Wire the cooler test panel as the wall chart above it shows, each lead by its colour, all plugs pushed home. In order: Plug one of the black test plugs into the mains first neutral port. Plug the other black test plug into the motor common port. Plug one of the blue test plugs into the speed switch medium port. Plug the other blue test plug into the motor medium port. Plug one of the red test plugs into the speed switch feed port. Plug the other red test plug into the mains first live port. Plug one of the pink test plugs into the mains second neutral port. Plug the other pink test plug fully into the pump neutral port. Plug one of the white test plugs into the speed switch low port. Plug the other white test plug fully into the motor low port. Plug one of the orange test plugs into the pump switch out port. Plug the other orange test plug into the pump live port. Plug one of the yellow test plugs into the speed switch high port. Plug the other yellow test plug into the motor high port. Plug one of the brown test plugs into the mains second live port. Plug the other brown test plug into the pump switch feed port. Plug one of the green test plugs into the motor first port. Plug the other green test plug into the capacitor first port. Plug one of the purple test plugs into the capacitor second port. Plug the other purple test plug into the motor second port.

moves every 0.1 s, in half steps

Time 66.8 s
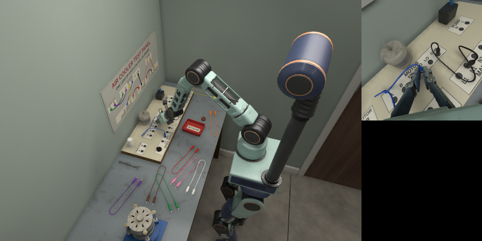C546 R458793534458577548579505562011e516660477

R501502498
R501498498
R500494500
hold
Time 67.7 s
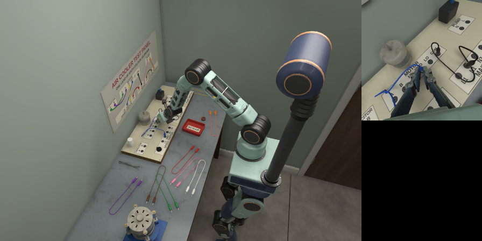C546 R458793534460579546579504562011e516659476

hold
hold
hold
hold
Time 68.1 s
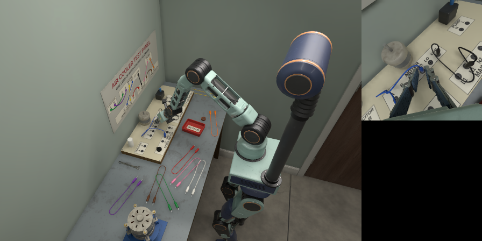C546 R458792534459579546579504562022e516659476

R502490497
R504468493
R508444491
R509428489
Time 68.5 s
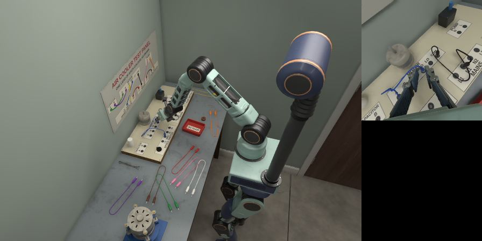C546 R459786533459578546579504562022e519653473

R513424484498496499500
R514426478495490497500
R519438479492482490500
R521460476490472486500
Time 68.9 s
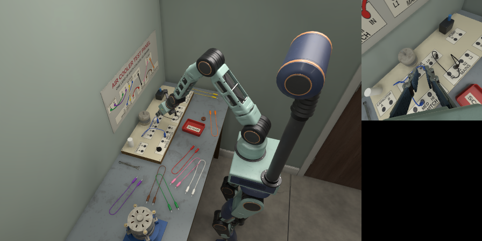C546 R462770529458581541574504567022e529641468

R519480474489468483522
R522484478491468482500
R521482476492468480500
R521482476491468482500
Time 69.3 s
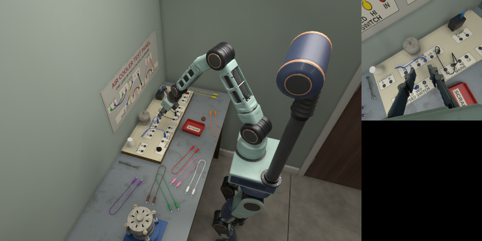C546 R467766523462589526556500583044e538636471

R519482474491468482500
R521484476491468482500
R521484476492468480500
R523484477492468480500e504498498
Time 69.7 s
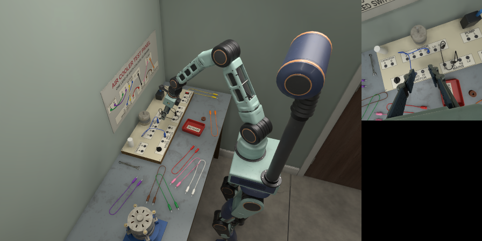C546 R472762518471595511535499594044e543634473

R521482476493468481500
R521482476494468479500
R523484477497468479500
R521484476497468479500
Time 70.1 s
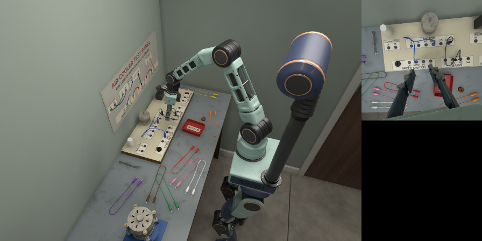C546 R477758512484599502511500599044e543634471

R521486476497470479500
R523488477500470478500
R527492474503470478500
R529496474503470478500
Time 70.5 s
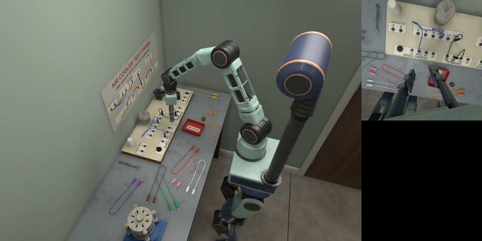C546 R482756507500600500487500599044e542633469

R531502475504470476500
R532510473505470474500
R534516470507472476500
R536522471509474475500
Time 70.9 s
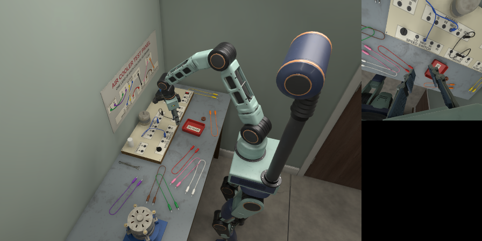C546 R489757501517598506466500594044e538634465

R540530469512474474500
R541536467512476474500
R544542467514476476500
R548548467515476474500
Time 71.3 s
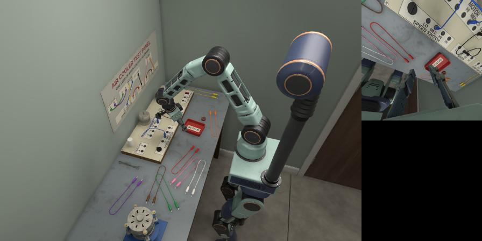C546 R498765494533592520449500586044e531636460

R549554466518478473500
R547556466519480474500
R548558464519480474500
R549558466521480476500
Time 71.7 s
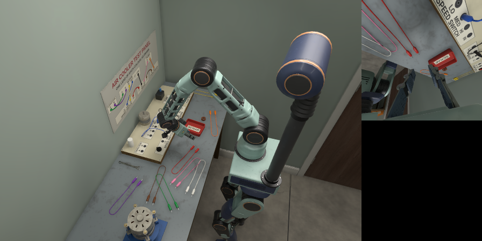C546 R508777486545580538436500577044e518644452

R545560468520478477500
R537558474520480480500
R528556480518482483500
R514546490513486487500
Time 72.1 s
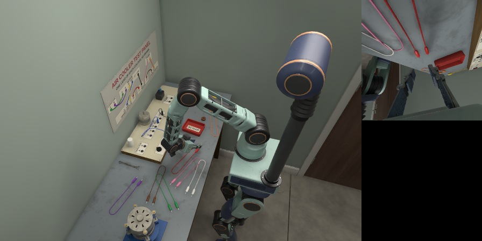C546 R517790481550566557425500566044e504659439

R505532496507492493500
hold
R500504500500500500500
hold
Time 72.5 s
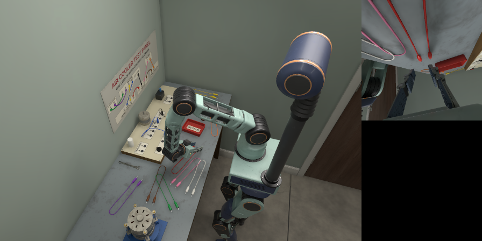C546 R517794480550562561423500563044e500665436

R500500500
R498506499500500500478
R497518498500498500500
R495528497500496500500
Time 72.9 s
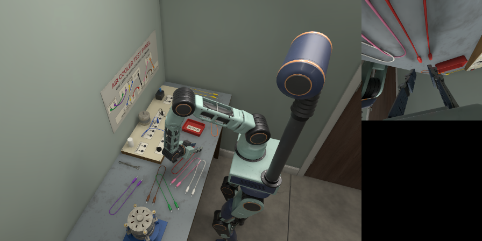C546 R517796480550562561422500563034e499667435

R494532498500496500500
R496530499
R498526499
R499518497
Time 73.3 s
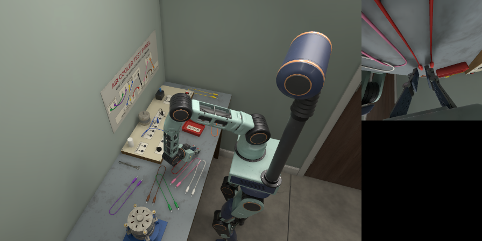C546 R516802480549561562421500562022e497673434

hold
R500502500
hold
R500502500497500501478
hold
